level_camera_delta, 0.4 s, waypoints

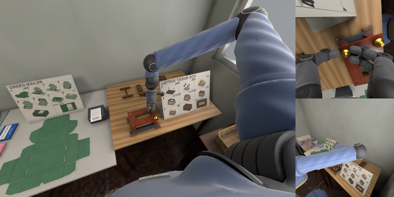R 21 655 496, 0 100 0, -7 0 -100, 24, tips 0 -25 159, 15 22 160, -15 22 160. Base. Head -19 48. Camera 1585, 0 75 67, 100 0 0

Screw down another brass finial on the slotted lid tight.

R497500499501412500501t500500500i500500500m500500500 B500500500
